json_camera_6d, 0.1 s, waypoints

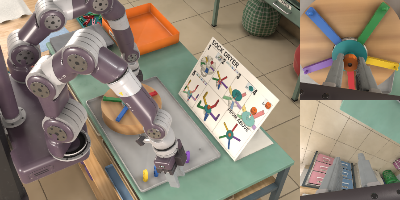R 79 229 1326, 26 74 62, 38 -67 64, 33. L -77 -21 1833, -1 71 71, -24 -69 68, 27. Base. Camera 2247, 1 -71 -71
{"right": {"position": [0.079, 0.229, 1.326], "rotation": [-0.888, -0.063, 0.456, 0.377, -0.669, 0.641], "gripper": 0.033}, "left": {"position": [-0.077, -0.021, 1.833], "rotation": [-0.971, 0.161, -0.178, -0.240, -0.689, 0.684], "gripper": 0.027}, "base": [0.000, 0.000, 0.000]}

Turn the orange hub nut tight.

{"right": {"position": [0.079, 0.229, 1.325], "rotation": [-0.891, -0.061, 0.450, 0.371, -0.671, 0.642], "gripper": 0.033}, "left": {"position": [-0.077, -0.021, 1.833], "rotation": [-0.974, -0.173, 0.149, 0.227, -0.685, 0.692], "gripper": 0.017}, "base": [0.000, 0.001, 0.001]}
